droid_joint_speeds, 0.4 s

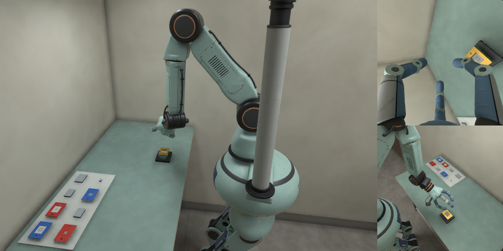R joints -8 32 143 -119 56 25, 396 -126 177, 49 -66 -58, 2 67 -74, 60, tips 0 -38 146, 32 19 146, -33 19 147. Torso joints 307. Base. Camera -17 833 739, 25 -85 -46, -95 -31 5

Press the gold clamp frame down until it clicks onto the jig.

done
